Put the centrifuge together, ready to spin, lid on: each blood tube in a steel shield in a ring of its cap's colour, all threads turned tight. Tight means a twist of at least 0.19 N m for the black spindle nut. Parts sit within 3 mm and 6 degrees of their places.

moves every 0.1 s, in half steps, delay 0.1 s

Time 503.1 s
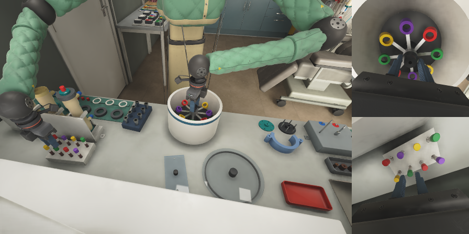C546 R379643347501600500594499465026e358550467 L529636391500600500552500586040e652558410

hold
hold
hold
L503498503500508500500e489492491
L503498503500548500500e486474480
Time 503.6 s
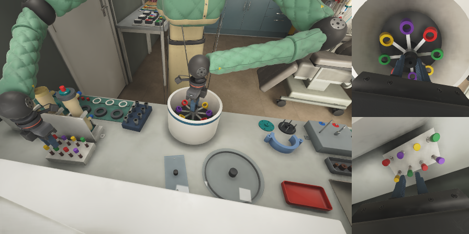C546 R379643347501600500594499465026e358550467 L529636390500600500552500585028e652558410

L503498503500590500500
L503498503500614500500e481450469
L503498503500620500500
L503498503500618500500e478450471
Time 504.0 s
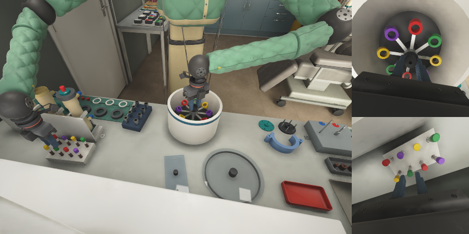C546 R379643347501600500594499465026e358550467 L529636390500600500596500529028e650547405

L503498503500618500500
L503498503500616500500e475452474
L503498503500618500500
L503498503500618500500e474452475
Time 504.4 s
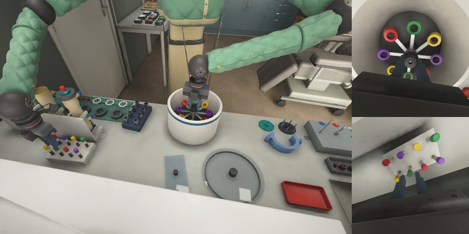C546 R379643347501600500594499465026e358550467 L529636390500600500585500448028e647537400

L503498503500616500500
L503498503500618500500e469450476
L503498503500620500500
L504498502500620500500
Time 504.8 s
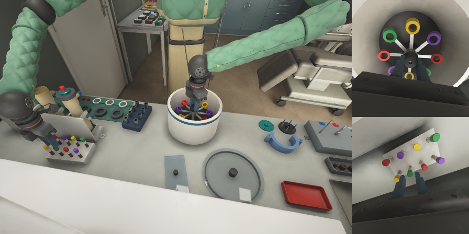C546 R379643347501600500594499465026e358550467 L529636390500600500518500402028e643527395

L504498502500616500500e470464483
L504498502500618500500
L504498502500618500500e465460483
L504498502500616500500
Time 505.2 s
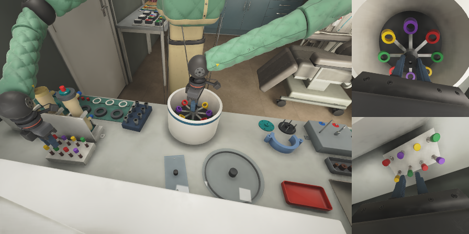C546 R379643347501600500594499465026e358550467 L529636391500600500440500420028e639518393

L504498502499616498500e463460484
L504498502499618498500
L504498502500618500500
L504498502500618500500e464466488
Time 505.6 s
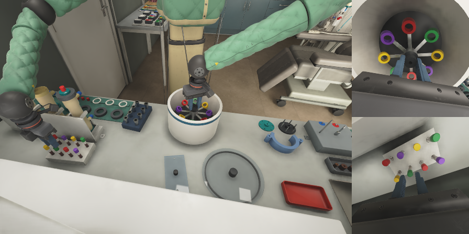C546 R379643347501600500594499465026e358550467 L529636391500600500402500480028e634511391

L504498502499620498500
L504498502500618500500
L501498502500620500500e463470490
L501498502500618500500
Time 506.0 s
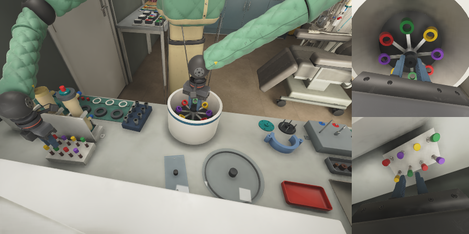C546 R379643347501600500594499465026e358550467 L529636391500600500420500560028e629504389

L501498502500608500500e462474492
L503498503500570500500
hold
hold
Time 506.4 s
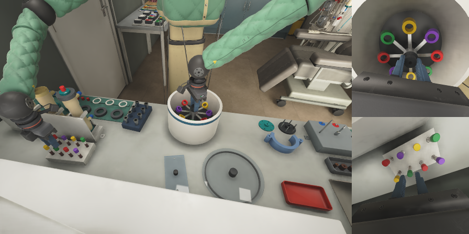C546 R379643347501600500594499465026e358550467 L529636390500600500471500596028e623497388

L503498503500500500500
hold
L503498503500500500512
hold
hold
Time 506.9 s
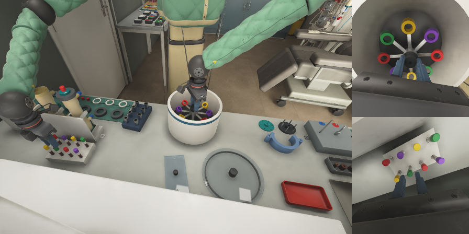C546 R379643347501600500594499465026e357550467 L529636390500600500471500596029e623497388

hold
L501496502500492500500
L501496502500454500500
L501498502500410500500
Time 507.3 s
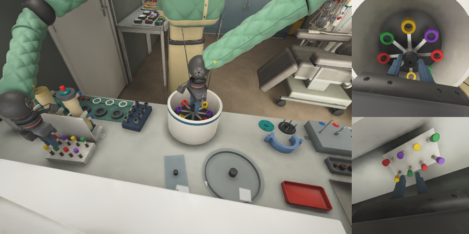C546 R379643347501600500594499465026e357550467 L529636391500600500469500595040e624497388

Re512514487 L503498503499386498500e518540503
L503498503499382498500
L501496502497384500500e517538504
Re513508484 L503500503498384501500
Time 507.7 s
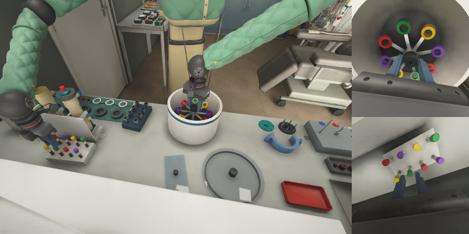C546 R379643347501600500594499465026e358550467 L529636390501600500414500552040e629503389

L500498503498380501500
L501498502500382500500
L503500503500384500500e521548509
L501498502500382500500
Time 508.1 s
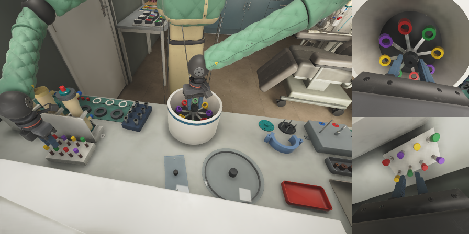C546 R379643347501600500594499465026e358550467 L529637391500600500408501461040e636513391

L501498502500384500500
L503498503500380500500e516552513
L503496503497382500500
L503496503497382500500e513546512
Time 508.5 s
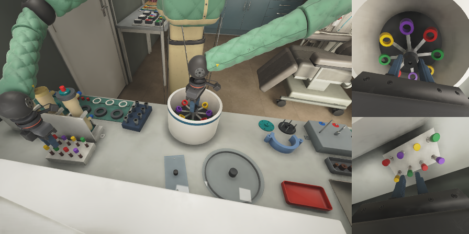C546 R379643347501600500594499465026e358549467 L529636390500600501466501406040e641522394

L501500504500380500500
L500498500500382500500e512548514
L501498502500384500500
L503498503498382501500e511548517
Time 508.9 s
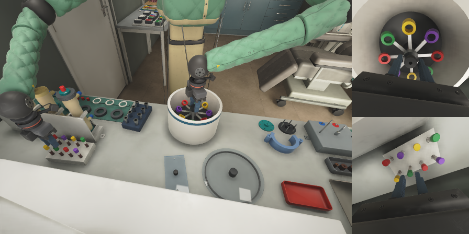C546 R379643347501600500594499465026e358550467 L529636390501600500538500408040e644529396

L503498503498384501500
L501498502500382500500
L503498503500384500500e507554520
L503498503500380500500
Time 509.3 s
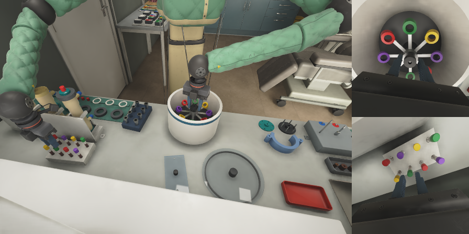C546 R379643347501600500594499465026e358550467 L529636390500600501597500477040e649542402

L501496502497384500500e501550520
L500500503499382498500
L501498502500382500500e500552521
L503500503498392501500
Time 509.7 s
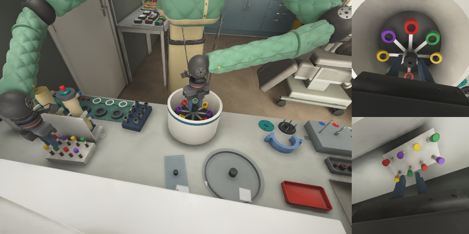C546 R379643347501600500594499465026e358550467 L529636390501600500588499548040e650550406

L503498503498428501500
L501498504500470500500
L501496502
L501496502500500500460
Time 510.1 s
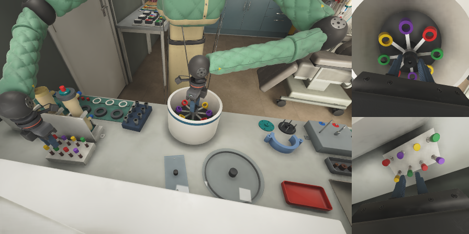C546 R379643347501600500594499465026e358550467 L529637391500600501552499586040e652557410

hold
L501498502
hold
L503498503498508501500
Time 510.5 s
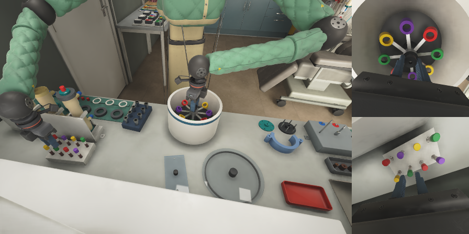C546 R379643347501600500594499465026e358550467 L529636390500600501552499586029e652557410

L503498503498548501500e486476483
L503498503500590500500
L503498503500614500500e481448469
L501498504500618500500
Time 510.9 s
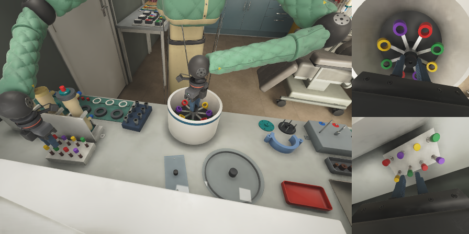C546 R379643347501600500594499465026e358550467 L529636390500600500582500557028e650550406

L503498503500616500500e478450471
L503498503500618500500
L504498505500618500500e477448472
L504498505500620500500
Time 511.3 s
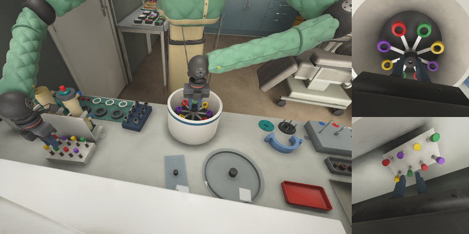C546 R379643347501600500594499465026e358550467 L529636390500600500599500488028e648542402

L504498505500618500500
L504498505500618500500e474456478
L504498505500616500500
L505498503502620499500e468452477
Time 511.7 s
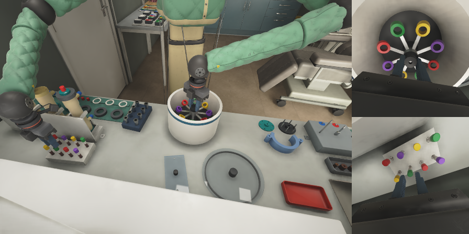C546 R379643347501600500594499465026e358550467 L529637390500600500558500419028e645532397

L505498503502620499500
L505498503500618500500e466458481
L504498502500618500500
L504498502500618497500
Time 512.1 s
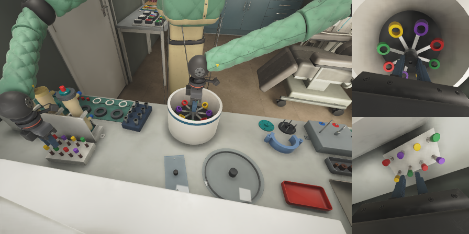C546 R379643347501600500594499465026e358550467 L529637391500600500477500403028e641522394

L504498502499618498500e462458482
L504498502500616500500
L504498502500618497500
L504498502499620498500e463464487
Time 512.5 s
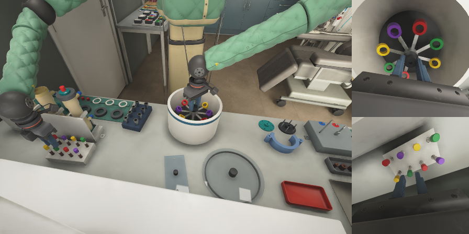C546 R379643347501600500594499465026e358550467 L529637391500600500413500450028e635513391

L503498500500618500500
L503498500500620500500
L503498500499618498500e465468490
L503498500499620498500
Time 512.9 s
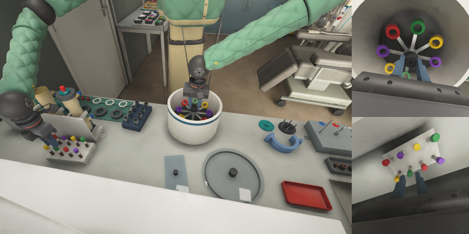C546 R379643347501600500594499465026e358550467 L529637391500600500405500532028e630505389

L501498502500618500500e458468491
L501498502500610500500
L501498502500572500500
L501498502500530500500
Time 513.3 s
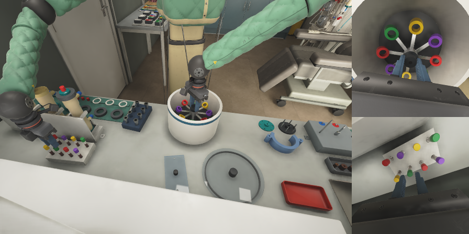C546 R379643347501600500594499465026e358549467 L529637391500600500466500594028e623497387

hold
hold
L501498502500500500511
hold
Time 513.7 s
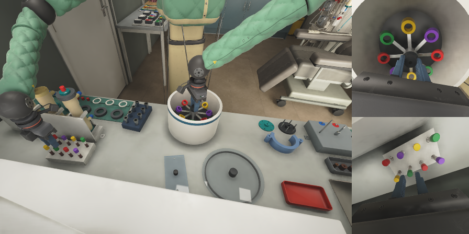C546 R379643347501600500594499465026e358549467 L529637391500600500471500596028e623497387

hold
hold
L503496503500492500500
Re510514484 L501498504500458500500e528550505
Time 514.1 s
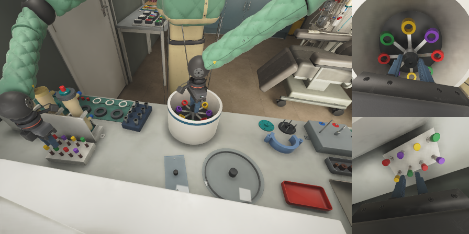C546 R379643347501600500594499465026e358549467 L529637390500600500471500596039e623497387

L503498503498420501500e546574511
L505500503498396501500
L504496502499390498500
L500500503500392500500e512542505
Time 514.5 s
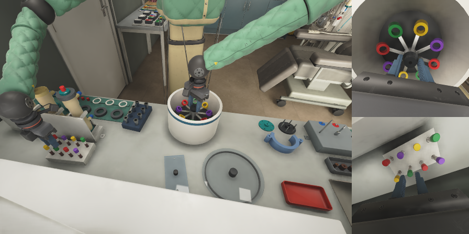C546 R379643347501600500594499465026e358549467 L529636390500600500430500572039e631506389

L498498501500388500500
L500498503500390500500
L501496502499392498500
L504498502497388500500e516542510
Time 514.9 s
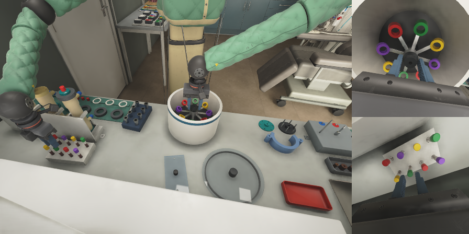C546 R379643347501600500594499465026e357549467 L529637390500600501400500503039e636514391

L504498502498390501500
L501498504498390501500
L503498503500392500500e510548512
L501498504500388500500
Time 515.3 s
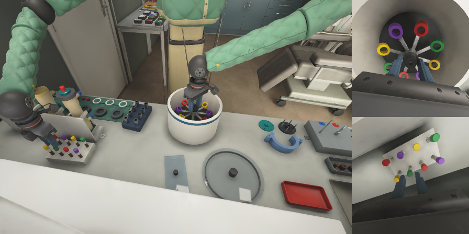C546 R379643347501600500594499465026e358549467 L529637390500600500427500431039e641523394

L501498502500390500500e510542512
L501498502500390500500
L501498502500392500500
L503498503500388500500e510552518
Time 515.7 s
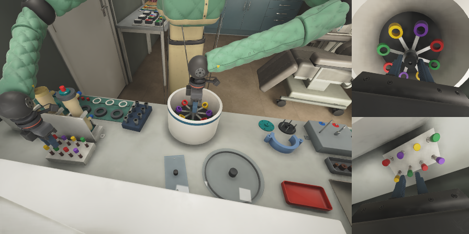C546 R379643347501600500594499465026e358549467 L529637390500600500497500400039e645531397

L503498503497392500500
L501498502497390500500e504548517
L501498502500392500500
L501498502500390500500e504550520
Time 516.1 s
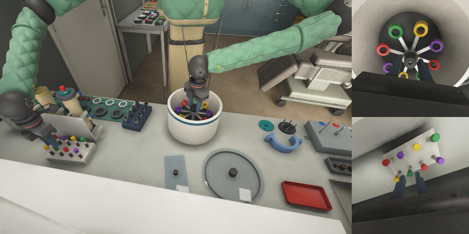C546 R379643347501600500594499465026e358549467 L529637390501600500576499435039e649543403

L501498504500388500500
L501498502498388501500e502550522
L503498503498394501500
L503496503500430500500
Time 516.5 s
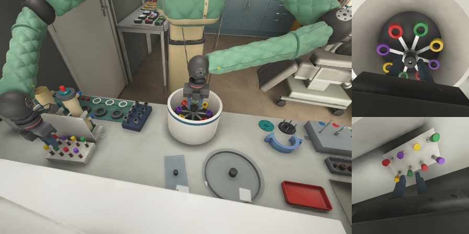C546 R379643347501600500594499465026e358549467 L529637390500600500600500507039e651553408

L503498503500470500500
hold
L500498503500500500460
L500498503
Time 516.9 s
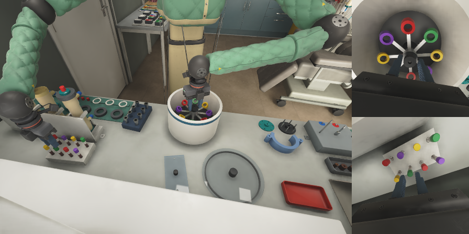C546 R379643347501600500594499465026e358549467 L529637390500600500596500529039e651555409

hold
hold
L503498503500504500500
L503498503500538500500e490480485
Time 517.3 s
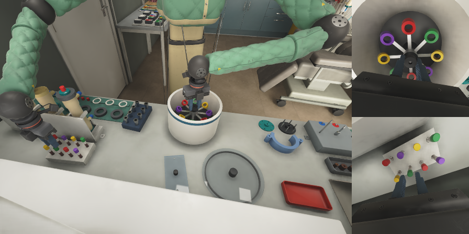C546 R379643347501600500594499465026e358549467 L529637390500600501596500529028e651556409

L503498503500580500500
L503498503500604500500
L503498503500610500500e481452471
L503498503500610500500
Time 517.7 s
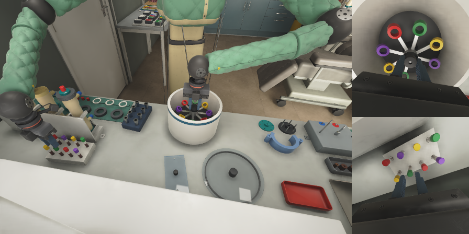C546 R379643347501600500594499465026e358549467 L529637390500600500597500475028e650550406

L503498503500608500500e478454474
L503498503500610500500
L503498503500610500500e477454475
L503498503500608500500
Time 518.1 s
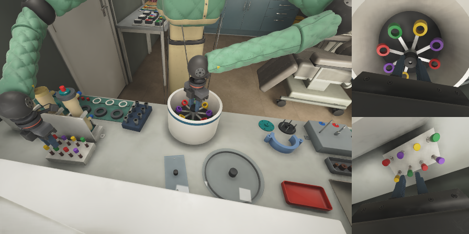C546 R379643347501600500594499465026e358549467 L529637390500600500551500414028e648540401

L503498503500608500500
L503498503500610500500e475456479
L504498502502610499500
L504498502502608499500
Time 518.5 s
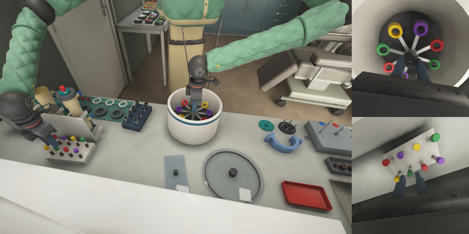C546 R379643347501600500594499465026e358549467 L529637390500600500477500403028e644530397

L503498503500608500500e473464483
L504498502500610500500
L503498503502608499500e467462483
L503498503502608499500
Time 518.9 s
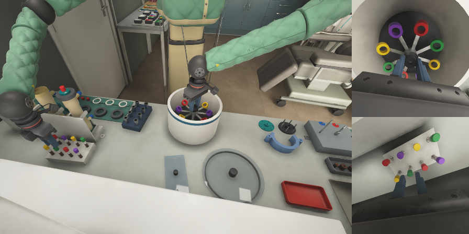C546 R379643347501600500594499465026e358549467 L529637391500600500416500445028e640522394

L503498503500610500500e466462484
L503498503500608500500
L504498502499610498500
L504498502499608498500
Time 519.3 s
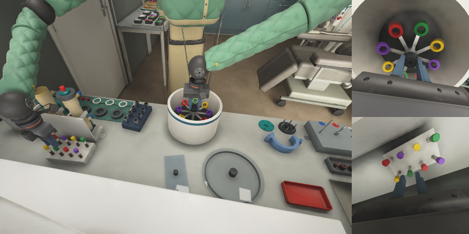C546 R379643347501600500594499465026e358549467 L529637391500600500402500519028e635513391

L503498503500610500500e461468488
L503498503500608500500
L503498503499604498500
L503498503499572498500
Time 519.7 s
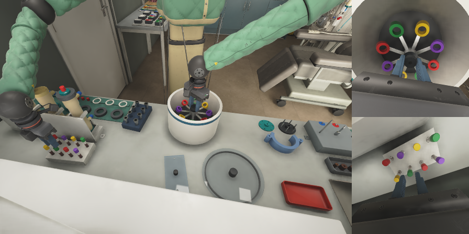C546 R379643347501600500594499465026e358549467 L529637391500600500442500581030e630506389

L501496502500534500500
L501496502
hold
L501496502500504500500
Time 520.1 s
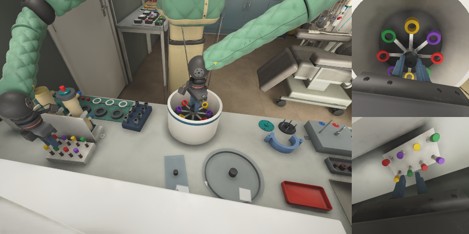C546 R379643347501600500594499465026e358549467 L529637391500600500462500592028e628503389

L501496502500530500500
L501496502500558500500e476486494
L501496502500552500500
hold
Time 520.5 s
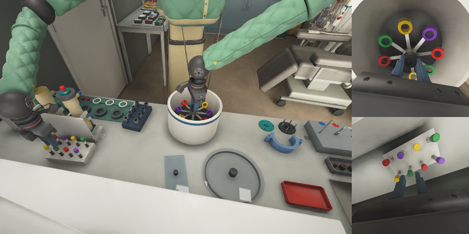C546 R379643347501600500594499465026e358549467 L529637390501600500487500599028e626501388

hold
hold
L503496503500506500513
hold
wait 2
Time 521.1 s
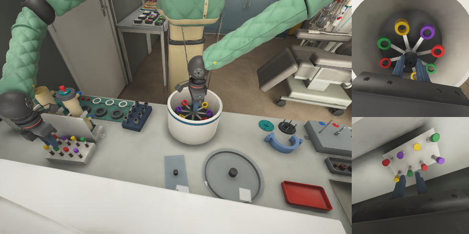C546 R379643347501600500594499465026e358549467 L529637390501600500489500599027e626500388

hold
hold
L501494502
L501482502
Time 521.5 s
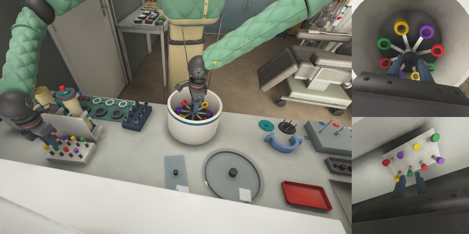C546 R379643347501600500594499465026e358549467 L529637391501600500491500600040e626500388

L500464503
L495448504498498501500
L479446510500494500491
L452456517500490500500e457488492
